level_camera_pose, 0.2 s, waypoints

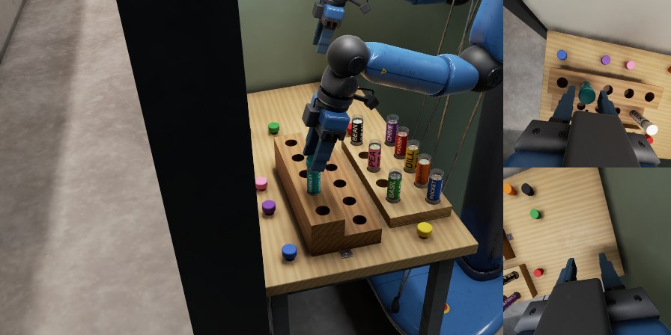R 141 657 1442, -29 96 -2, -8 0 100, 44. L 76 656 901, -28 96 -5, -19 -1 98, 44. Base. Camera 832, -5 60 80, 100 8 0
R535664611471596498492500600044 L519664475472596495481499598044 B500500500

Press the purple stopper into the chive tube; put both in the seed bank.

R535664611472596497491500600044 L518658475471596495481499598044
